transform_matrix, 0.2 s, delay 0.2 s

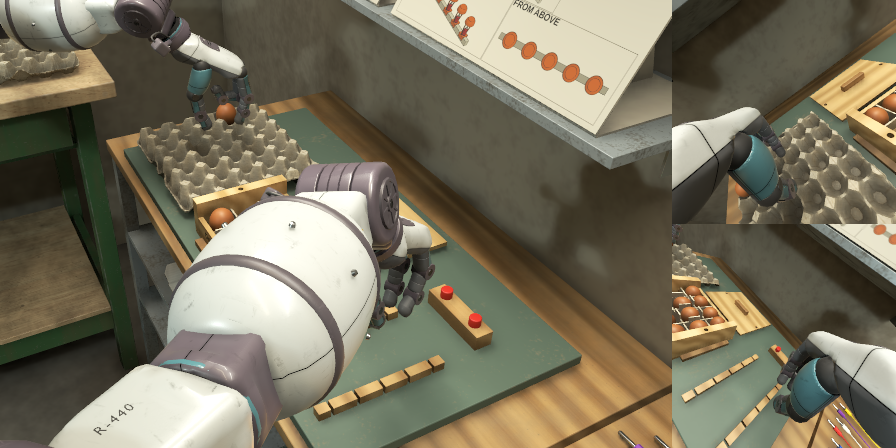R 718 -383 174, 0 0 -100, 96 29 0, 19, tips 21 38 153, 30 78 155, 6 77 155. L 807 237 136, -1 -1 -100, -98 18 0, 25, tips 21 -27 153, 22 -90 155, 9 -54 93. Base. Camera 258 -919 801, 47 66 -58, 83 -56 2
right matrix: -0.293 0.956 0.003 0.718 0.956 0.293 -0.004 -0.383 -0.005 0.002 -1.000 0.174; gripper: 0.019; thumb: 0.021 0.038 0.153; index: 0.030 0.078 0.155; middle: 0.006 0.077 0.155
left matrix: -0.184 -0.983 -0.005 0.807 -0.983 0.184 -0.006 0.237 0.007 0.004 -1.000 0.136; gripper: 0.025; thumb: 0.021 -0.027 0.153; index: 0.022 -0.090 0.155; middle: 0.009 -0.054 0.093
base: 0.000 0.000 0.000

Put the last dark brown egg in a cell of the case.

right matrix: -0.293 0.956 0.003 0.718 0.956 0.293 -0.004 -0.383 -0.005 0.001 -1.000 0.174
left matrix: -0.216 -0.976 0.003 0.857 -0.976 0.216 -0.003 0.325 0.002 -0.004 -1.000 0.136; thumb: 0.022 -0.026 0.153
